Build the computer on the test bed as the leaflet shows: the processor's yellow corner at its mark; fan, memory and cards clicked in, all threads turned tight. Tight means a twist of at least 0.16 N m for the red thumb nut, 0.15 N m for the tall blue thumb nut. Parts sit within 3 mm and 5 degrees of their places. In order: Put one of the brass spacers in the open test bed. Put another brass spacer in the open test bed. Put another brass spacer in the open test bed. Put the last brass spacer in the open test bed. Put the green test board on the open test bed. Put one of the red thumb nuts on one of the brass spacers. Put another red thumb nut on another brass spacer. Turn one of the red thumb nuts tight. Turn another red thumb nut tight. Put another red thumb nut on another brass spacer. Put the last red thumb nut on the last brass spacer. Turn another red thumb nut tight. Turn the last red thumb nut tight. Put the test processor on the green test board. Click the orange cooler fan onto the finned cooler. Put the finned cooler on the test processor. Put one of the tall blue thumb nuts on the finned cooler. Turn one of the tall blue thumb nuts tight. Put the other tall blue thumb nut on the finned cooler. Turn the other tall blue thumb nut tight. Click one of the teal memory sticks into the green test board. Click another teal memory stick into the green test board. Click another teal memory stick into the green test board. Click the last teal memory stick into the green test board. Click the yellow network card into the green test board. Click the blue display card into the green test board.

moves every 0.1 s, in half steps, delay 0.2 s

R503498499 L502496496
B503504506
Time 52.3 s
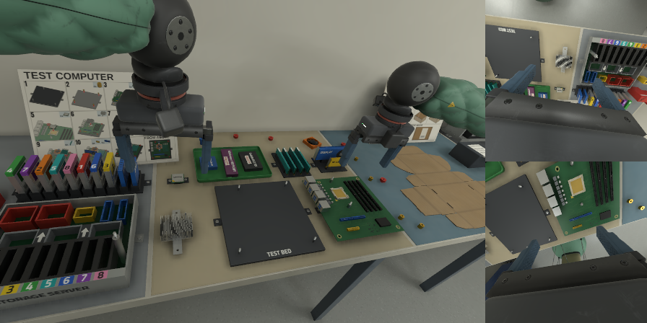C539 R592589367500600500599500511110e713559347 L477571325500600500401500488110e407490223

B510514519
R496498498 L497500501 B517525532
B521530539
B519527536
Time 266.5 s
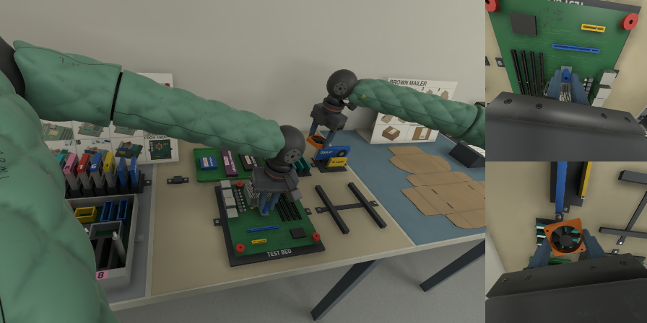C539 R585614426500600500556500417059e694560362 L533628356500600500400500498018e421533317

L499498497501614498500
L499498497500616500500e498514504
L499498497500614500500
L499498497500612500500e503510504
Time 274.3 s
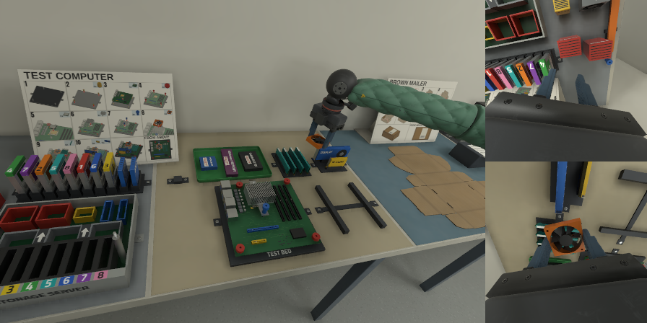C539 R584614425500600500556500417059e694560361 L349602359501600500401501510039e375543234

L383504503500438500500e518500577
L410538504501454503500e515514574
L446576503501472503500e511528560
L475592500501486503500e506538548
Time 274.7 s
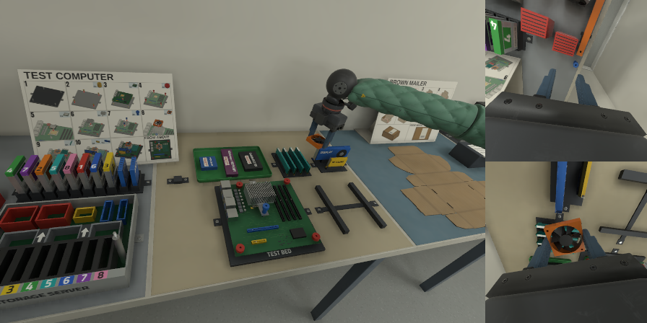C539 R584614425500600500556500417059e694559361 L323603359501600500406501465039e376542243

L489590499500492500500e509534543
L498578499
L502562501
L503546499
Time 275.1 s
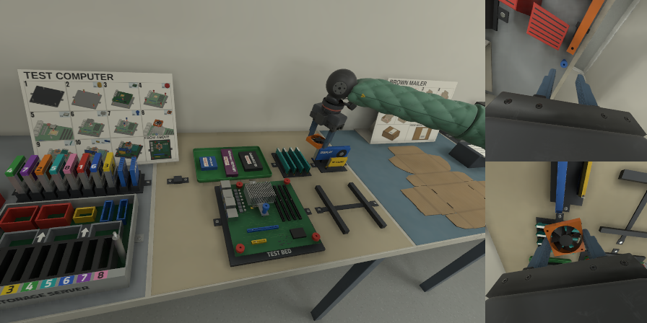C539 R584614425500600500556500417059e694559361 L315621359501600500412501452039e377548249

L504528497
L504512497
hold
hold
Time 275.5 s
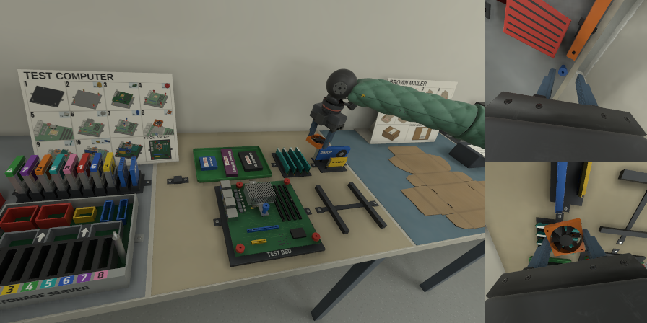C539 R584614426500600500556500417059e694560361 L314632359501600500413501452039e377552251

hold
hold
L505494498
L507492499
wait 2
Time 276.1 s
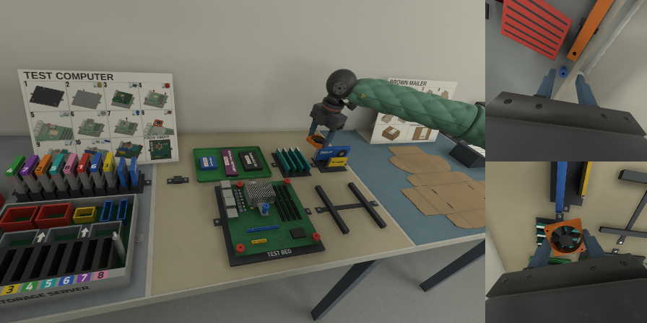C539 R584614425500600500556500417059e694560361 L315632360501600500412501452039e377552251

hold
L503506504
L504518509
L506526510
L504526505
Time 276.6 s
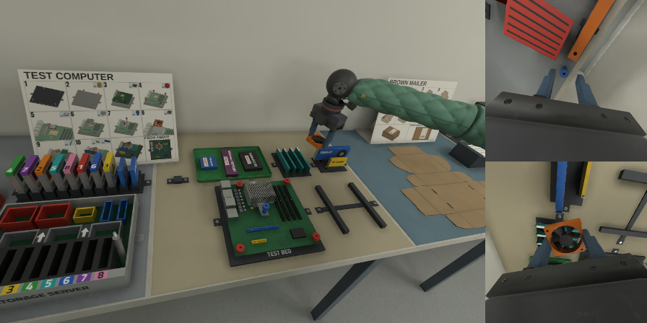C539 R584614425500600500556500417059e694560361 L315633360501600500412501452039e377552251

L503518499501500503500
L502508496
L502500496
hold
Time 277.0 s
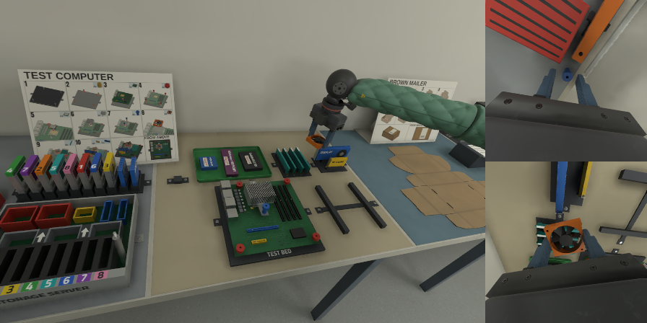C539 R584614426500600500556500417059e694560361 L315639362500600500412500452039e378554253

hold
L504496497500500500476
hold
hold
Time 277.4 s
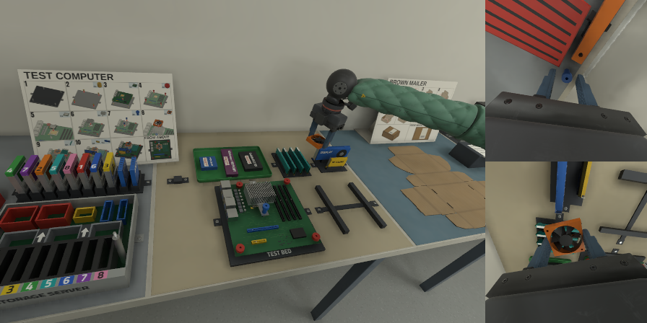C539 R584614425500600500556500417059e694560361 L315639362500600500412500452039e378555253

hold
hold
L503494499
L503494499500500500495
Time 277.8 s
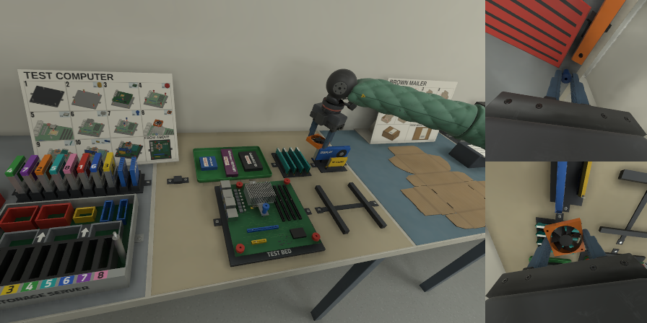C539 R584614425500600500556500417059e694560361 L315639362500600500412500452018e377555253

hold
hold
L502476496e508494523
L502452496
L504418497
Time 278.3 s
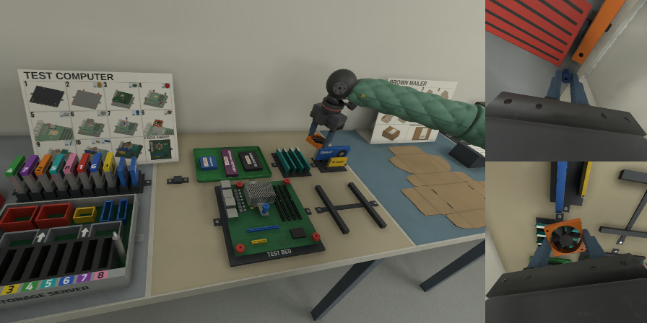C539 R584614426500600500556500417059e694560361 L315639362500600500412500452018e378555254

L504398497
L505388498e508468515
L507386499500498500500e508466518
L512386499e509466516
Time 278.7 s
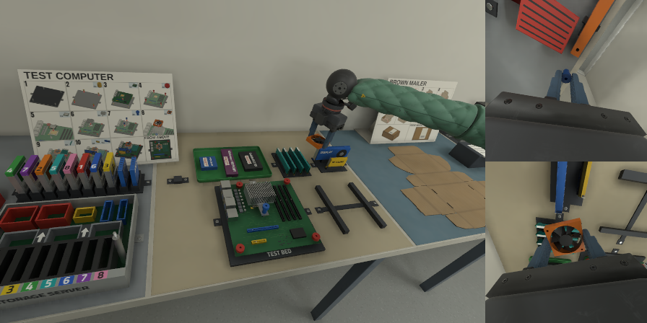C539 R584614425500600500556500417059e694559361 L315626362500600500412500452018e377550251

L516384500500498500500e508468518
L536392501500494500500e508466511
L560404502500490500500e505468503
L594438507498484499500e504480493
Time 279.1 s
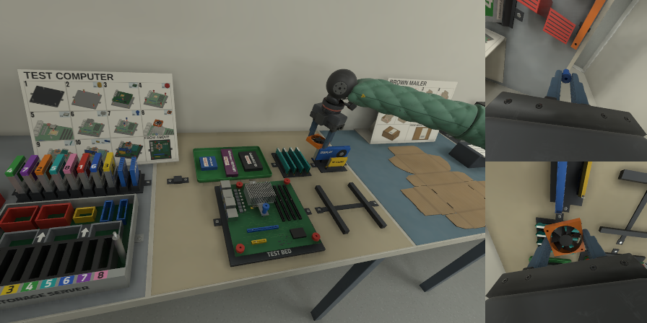C539 R584614425500600500556500417059e694560361 L317603362500600501413500451018e377542249

L620474509498480499500e500494491
L634494512498478499500e500496496
L637498512500478500500e500498500
L639498511501476498500e502494510
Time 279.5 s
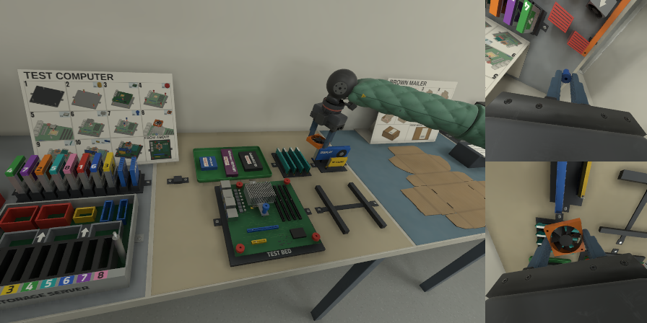C539 R585614425500600500556500417059e694559361 L334590364499600500419500442018e377537243

L638498510501476498500e504492514
L637496512499476497500e507492522
L638498512499478497500e508490532
L637498514501478498500e510488537
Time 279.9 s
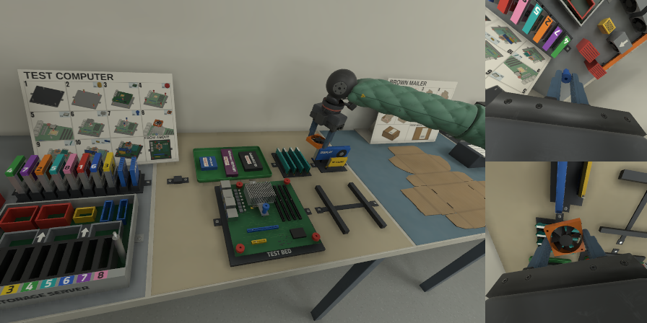C539 R584614425500600500556500417059e694559361 L362590367499600500430500429018e377536239

L637498514500476500500e512484541
L637498512500476500500e515484549
L641498512499476497500e518480555
L637498512499478497500e519482558
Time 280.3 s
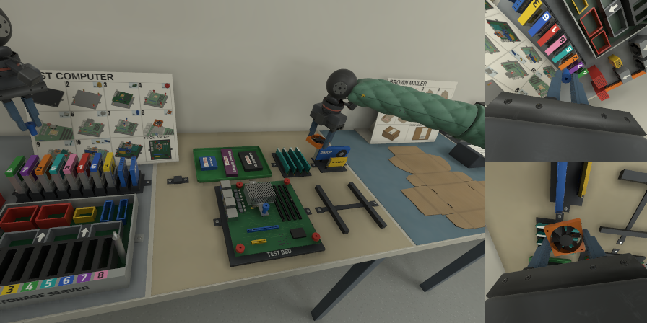C539 R584614426500600500556500417059e694559362 L389590370499600500442500418018e378533243

L636496513500478500500e524474565
L637496512500478500500e527474569
L635496511501476498500e530474571
L637496512501476498500e534476577
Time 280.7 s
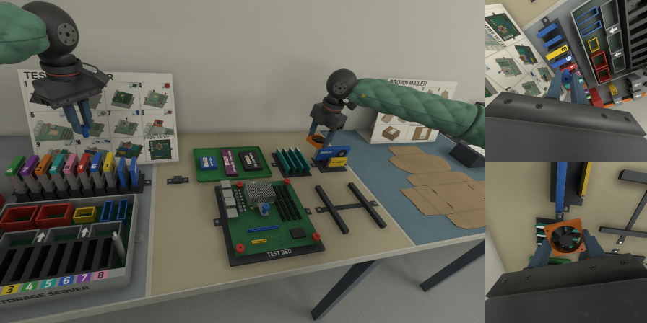C539 R584614426500600500556500417059e694559362 L418590373499600500456500410018e381529252

L634496512500478500500e540474582
L637498512500478500500e545472585
L637498512500476500500e551472588
L637496512501476498500e553474587
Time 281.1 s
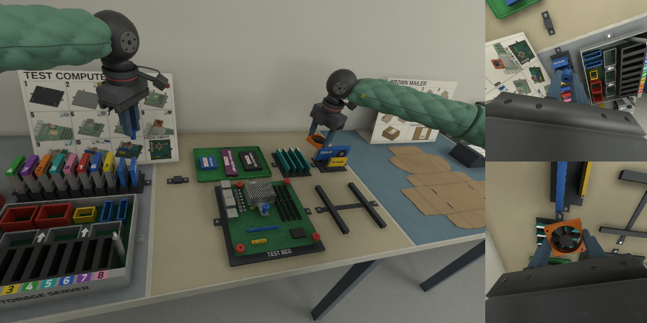C539 R584614425500600500556500417059e694559362 L445590376499600500472500404018e387523264

L636496513501478498500e560474591
L635498511500478500500e565476591
L635498511500478500500e573476593
L635504511500476500500e577480593
